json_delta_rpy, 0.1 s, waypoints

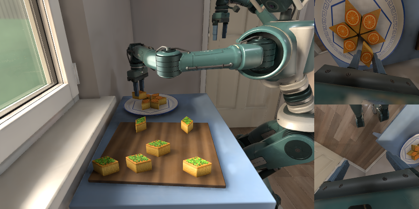R 336 -105 1068, 0 0 -100, 0 100 0, 110. L 548 331 837, 1 0 -100, -16 99 0, 33. Base. Camera -118 964 1163, 60 -69 -40, -77 -64 -5

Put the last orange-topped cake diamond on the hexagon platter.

{"right": {"position": {"x": 0.1, "y": 0.1, "z": -0.1}}, "left": {"position": {"x": -0.1, "y": 0.2, "z": -12.8}, "rotation": {"roll": 0.2, "pitch": 0.3, "yaw": 0.0}, "grip": 0.28}}
